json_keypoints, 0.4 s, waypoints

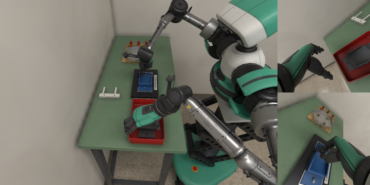R 488 -159 82, 4 1 -100, -4 -100 -1, 1, tips 16 39 124, 24 55 125, 6 54 125, -10 42 57, -21 41 52. L 464 279 169, 0 0 -100, -100 1 0, 96, tips 15 10 124, 21 -102 125, 4 -104 125, -12 -104 121, -28 -102 104. Base. Camera 448 622 695, 6 -70 -71, -100 -7 -2
{"right": {"points": [483.1, -160.4, 202.3, 488.2, -148.8, 82.5, 487.3, -169.7, 82.3], "thumb": [15.5, 38.8, 124.2], "index": [24.0, 55.4, 125.3], "middle": [6.3, 54.1, 125.4], "ring": [-9.7, 42.4, 56.8], "little": [-21.5, 41.4, 51.8]}, "left": {"points": [463.1, 278.1, 288.7, 405.5, 279.4, 168.5, 521.5, 278.0, 168.9], "thumb": [15.1, 9.7, 123.8], "index": [21.3, -102.1, 125.5], "middle": [3.7, -103.8, 125.3], "ring": [-12.4, -104.2, 121.4], "little": [-27.6, -101.5, 103.8]}, "base": [0.0, 0.0, 0.000]}

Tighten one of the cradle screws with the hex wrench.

{"right": {"points": [483.9, -160.3, 220.7, 488.9, -149.2, 100.9, 488.0, -169.2, 100.7], "thumb": [16.5, 54.8, 118.2], "index": [21.9, 48.9, 122.8], "middle": [5.4, 46.6, 122.0], "ring": [-10.2, 42.9, 55.9], "little": [-21.5, 42.1, 51.4]}, "left": {"points": [463.3, 278.0, 288.6, 405.7, 279.3, 168.4, 521.7, 278.0, 168.8], "thumb": [15.2, 10.6, 123.9], "index": [21.3, -103.1, 125.6], "middle": [3.7, -103.3, 125.5], "ring": [-12.3, -103.9, 121.4], "little": [-27.9, -103.1, 103.4]}, "base": [0.1, 0.0, 0.000]}
